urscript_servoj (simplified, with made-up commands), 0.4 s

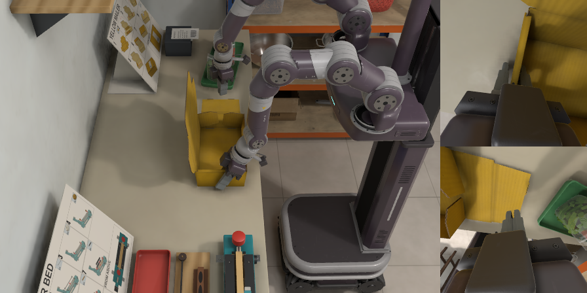R joints 2 49 24 81 0 25 -24, 491 -206 68, 1 0 -100, 36 -93 0, 4. L joints -1 54 26 96 14 -26 -13, 507 201 23, 47 9 -88, 1 -100 -10, 22. Torso joints 778. Base. Camera 532 1272 1344, -2 -68 -73, -100 2 0
right: servoj([0.0396, 0.8468, 0.4274, 1.4184, 0.0071, 0.4426, -0.4146])
right: rq_move(243)
left: servoj([-0.0229, 0.9488, 0.4538, 1.6831, 0.2372, -0.4480, -0.2318])
left: rq_move(195)
set_torso([0.778])
set_base([0.000, 0.000, 0.0000])

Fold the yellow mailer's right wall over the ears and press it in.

right: servoj([0.1047, 0.9105, 0.4207, 1.3634, 0.0058, 0.4419, -0.1796])
right: rq_move(255)
left: servoj([-0.0269, 0.9758, 0.4640, 1.6653, 0.2483, -0.4933, -0.2322])
left: rq_move(196)
set_base([0.000, 0.000, 0.0001])
